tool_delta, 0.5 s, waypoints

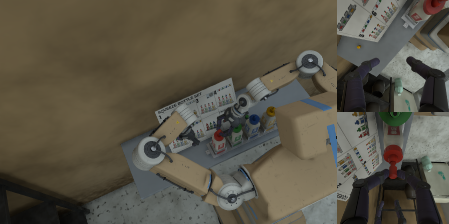R 83 1266 509, -46 86 -21, 40 -1 -92, 10, tips 0 -14 145, 0 13 145. L -75 1226 451, 0 100 0, 90 0 -44, 56, tips 0 37 146, 0 -36 147. Base. Camera 2286, -11 89 44, 99 13 0

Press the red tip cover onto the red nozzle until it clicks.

R509500516500500500490t500520489i500471484 L500500500500500500501t500501500i500500500 B500500500
